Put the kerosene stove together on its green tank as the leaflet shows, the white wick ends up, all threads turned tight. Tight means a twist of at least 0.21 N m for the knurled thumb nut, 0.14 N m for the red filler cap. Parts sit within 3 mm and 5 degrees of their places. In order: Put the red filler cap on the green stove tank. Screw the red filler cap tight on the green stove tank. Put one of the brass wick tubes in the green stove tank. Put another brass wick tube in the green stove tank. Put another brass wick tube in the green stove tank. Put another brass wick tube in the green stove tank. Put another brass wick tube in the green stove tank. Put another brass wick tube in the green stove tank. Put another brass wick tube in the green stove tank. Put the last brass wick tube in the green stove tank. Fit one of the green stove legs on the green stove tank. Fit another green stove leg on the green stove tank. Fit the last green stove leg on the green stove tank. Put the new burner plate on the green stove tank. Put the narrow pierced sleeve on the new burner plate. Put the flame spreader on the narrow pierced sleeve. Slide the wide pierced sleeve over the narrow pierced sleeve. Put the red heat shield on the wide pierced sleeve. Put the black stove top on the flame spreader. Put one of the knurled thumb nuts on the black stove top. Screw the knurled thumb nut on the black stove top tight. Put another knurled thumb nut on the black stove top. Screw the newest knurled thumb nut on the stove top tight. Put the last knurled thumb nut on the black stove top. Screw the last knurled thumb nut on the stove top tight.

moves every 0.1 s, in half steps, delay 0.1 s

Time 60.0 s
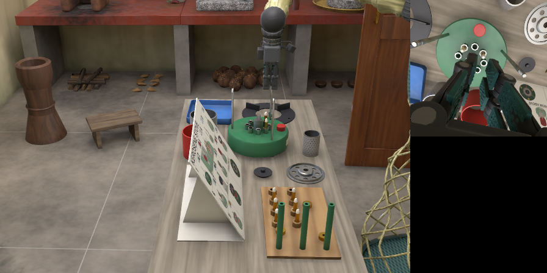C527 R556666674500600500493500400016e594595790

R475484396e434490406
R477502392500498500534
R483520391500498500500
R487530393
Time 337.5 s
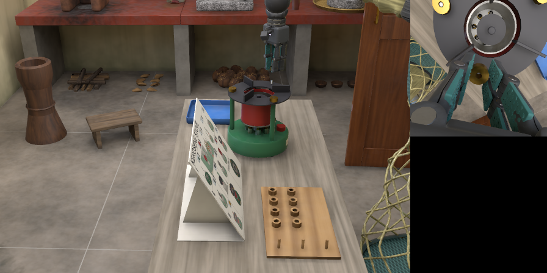C527 R561655689500600500441500581024e604592799

R492512558502474500500
R497520533502486500500
R498520512
R498512502500498502500
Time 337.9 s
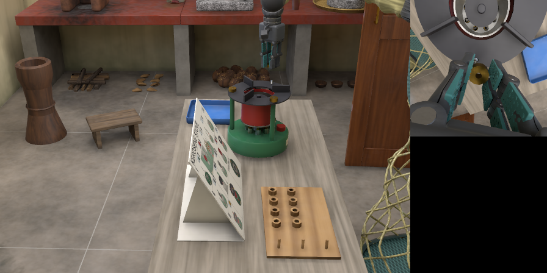C527 R559657701500600500428500570024e613596807

R500506500
R502500500500500500500
hold
hold
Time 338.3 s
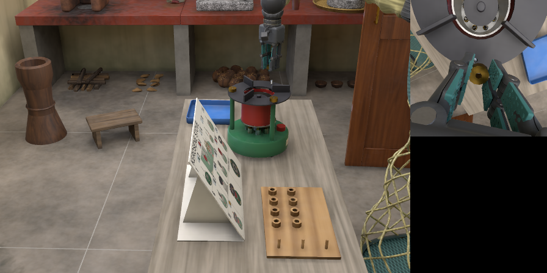C527 R559659701500600500428500569024e614597808

R500500498
hold
hold
R499500496
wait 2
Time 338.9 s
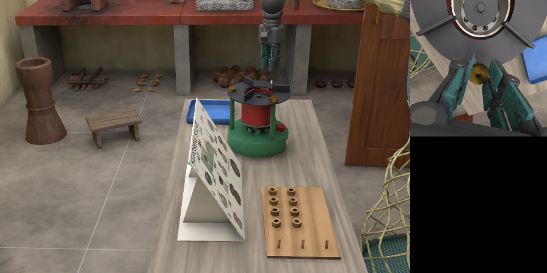C527 R559659701500600500428500570024e614596808

R502498500
hold
R504506499
R510520497
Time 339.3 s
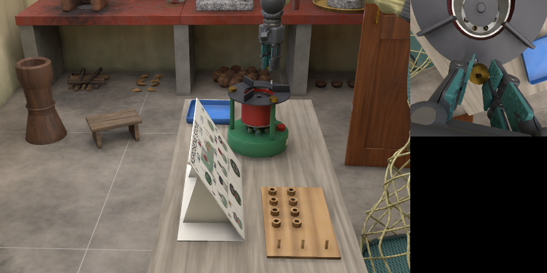C527 R559659701500600500428500570024e614596808

R512532498
R510538499
R508532499
R504522497
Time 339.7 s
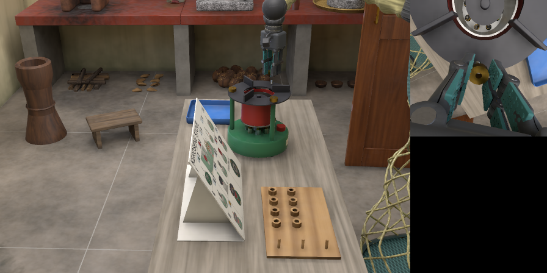C527 R561665700500600500428500570024e614598808

R502510498
R500502500
hold
hold
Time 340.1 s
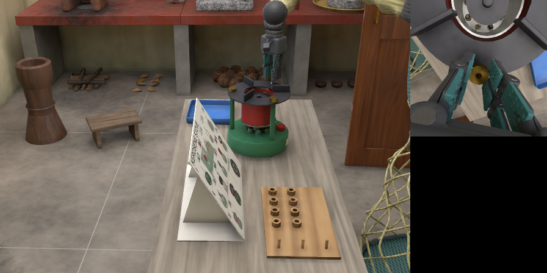C527 R561668700500600500428500570024e614599808

hold
R502500498
R502504498
R500508498
R500508498
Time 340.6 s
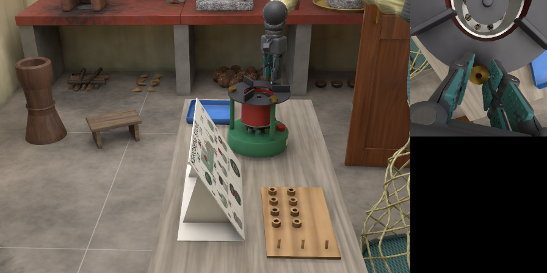C527 R561669700500600500428500570024e614599808

R500508500
R500508500
R500506498
R502506498
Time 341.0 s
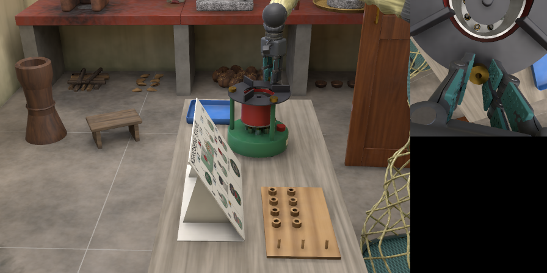C527 R561671700500600500428500570024e613600808

R502506500
hold
hold
R502502500500542500500e500504498
R502502498500584500500
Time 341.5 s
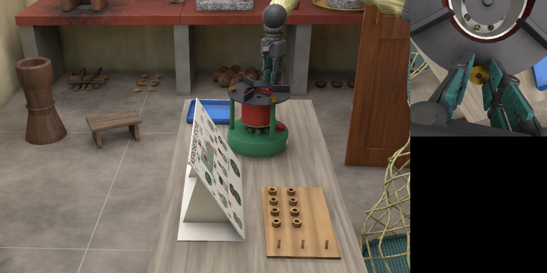C527 R561672700500600500428500570024e613600808

R502502498502600500500e495506497
R502504498502600500500
R502504498500600500500
R502504498500600500500
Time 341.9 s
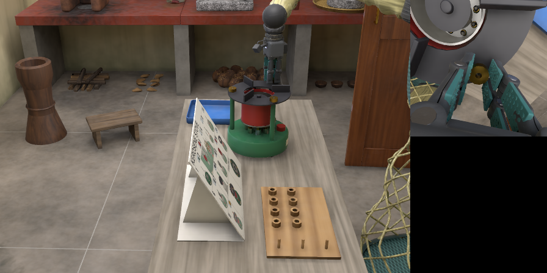C527 R561672700500600500489500599024e613601808

R502504498500602500500e497502496
R500504498500602500500
R500504498500600500500
R500504498500600500500e497502496
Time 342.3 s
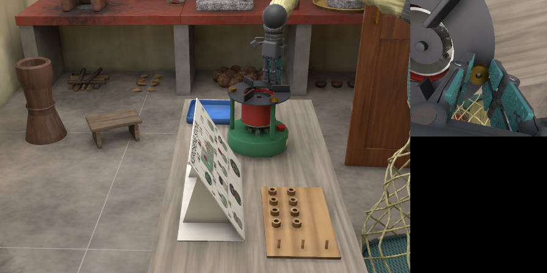C527 R561672700500600500560500580024e613600808

R500504498500600500500
R500504498500600500500e498508498
R500504498500600500500
R500504498500600500500
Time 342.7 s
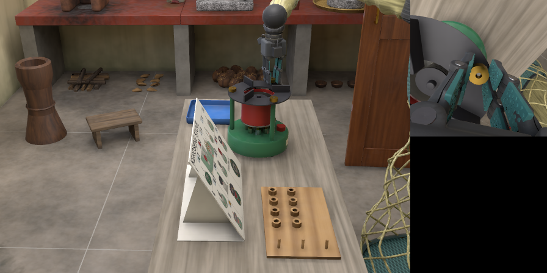C527 R561672700500600500599500516024e613601808

R500504498500602500500
R498504498500600500500
R498504498500600500500e497504496
R498504498500600500500
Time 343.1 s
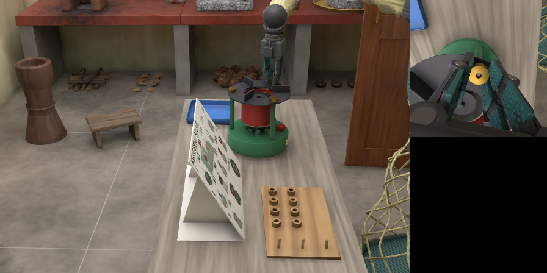C527 R561672700500600500578500437024e613600808

R498504498500602500500
R498504498500600500500e498502498
R498504498500600500500
R498504498500600500500
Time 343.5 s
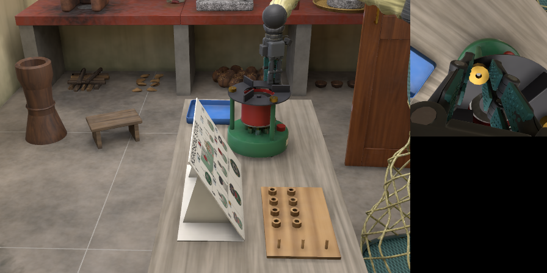C527 R561672700500600500522500402024e613600808

R498504498500602500500e500502500
R498504500500602500500
R498504500500600500500e500506500
R500504500500600500500
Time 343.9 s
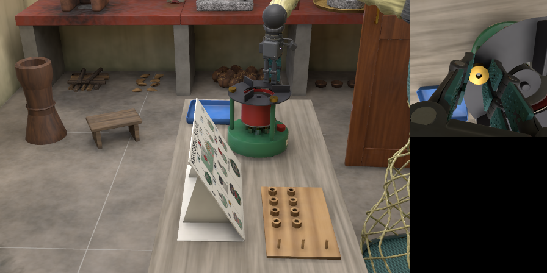C527 R561672700500600500448500414024e613600808

R500504500500574500500
R500504500502534500500
hold
hold
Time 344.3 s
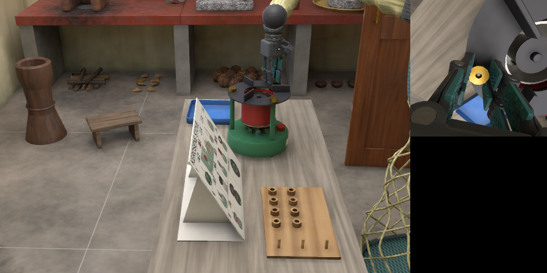C527 R561672700500600500413500452024e613600808

R500500500500500500500
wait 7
R500500500500500500512
hold
hold
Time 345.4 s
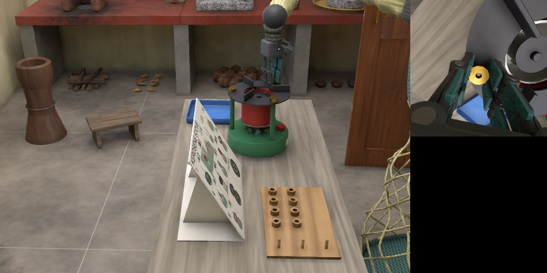C527 R561672700499600500412499452024e613600808

hold
R502498498500498500500
R502500498500470500500
R500502498500428500500
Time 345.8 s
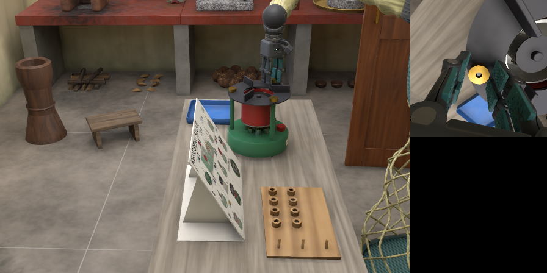C527 R561672700500600500414499448036e613600808

R498502498500404500500
R500502498500398500500e498506498
R502500498500398500500
R502500500500398500500
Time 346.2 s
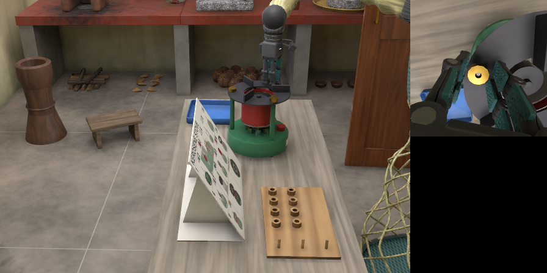C527 R560672700500600500460500408036e613600808

R500498498500398500500
R500498498500398500500e497502496
R502500498500398500500
R502500500500398500500
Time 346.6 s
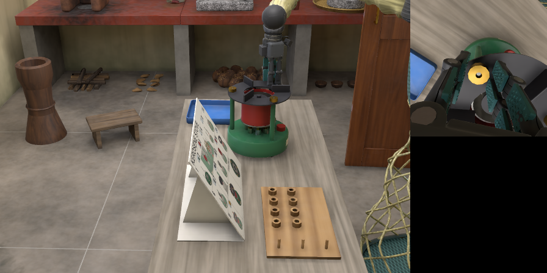C527 R560672700500600500536500407036e613600807

R500498498500398500500
R502500498500398500500e500502500
R502500498500398500500
R500500500500398500500
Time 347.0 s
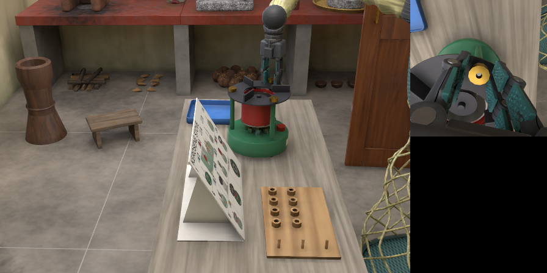C527 R561672700500600500591500459036e613600807

R500498500500400500500e500502500
R502498498500398500500
R502500498500398500500
R500500500500398500500e500504500
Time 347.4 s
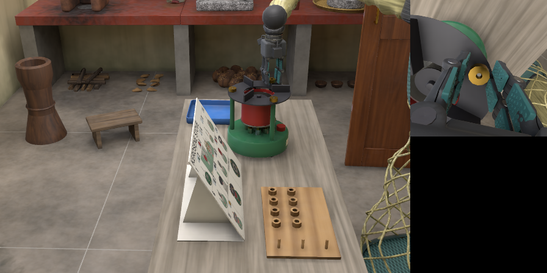C527 R561672700500600500590500544036e613600807

R500498500500398500500
R500500500500398500500
R502500500500398500500
R502500498500400500500e500504500
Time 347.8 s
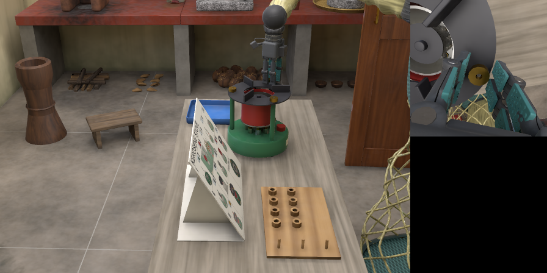C527 R561672700499600500542500591036e613600808

R500498498500398500500
R500500500500398500500
R500500500500398500500
R502500500502398500500e498502498
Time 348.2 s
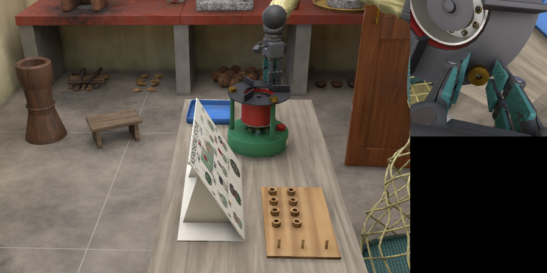C527 R561672700500600500466500594036e613600808

R500498498500414500500
R500498498500454500500
hold
hold
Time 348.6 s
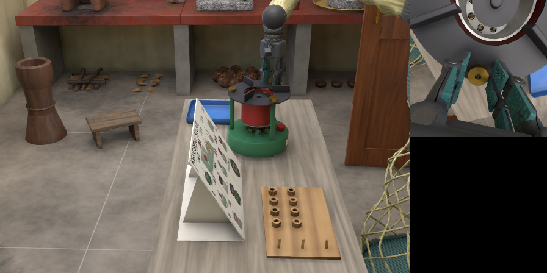C527 R561672700500600500419500559036e613600807

R502500498500500500464
hold
hold
hold
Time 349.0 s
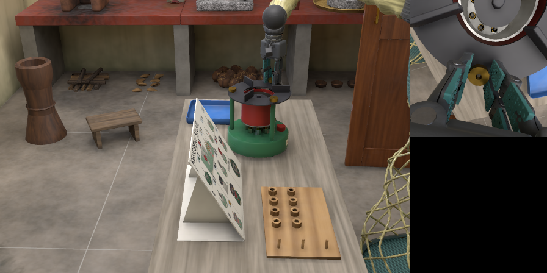C527 R561672700500600500419500559025e613600807

R500500500500504500500
R500500498500536500500
R500500498500576500500e500506502
R500500498500598500500
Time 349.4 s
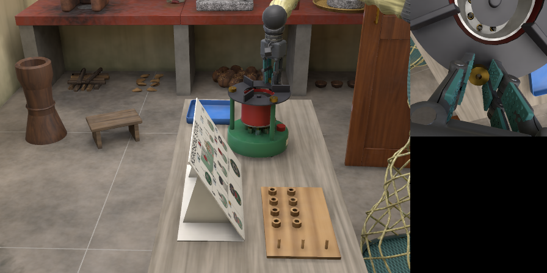C527 R561672700500600500426500567024e613600807

R500500498500602500500
R500500498500602500500
R500500498500602500500e500502500
R500500498500602500500
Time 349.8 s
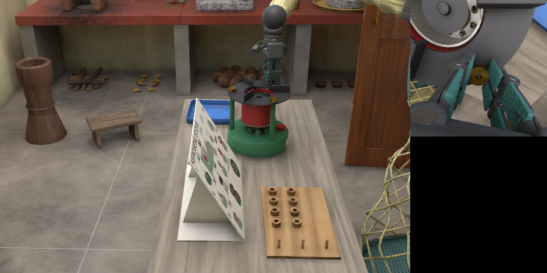C527 R561672700500600500493500600024e613600807

R500500498500602500500
R500500498500604500500e500502500
R500500498500602500500
R502500498500602500500
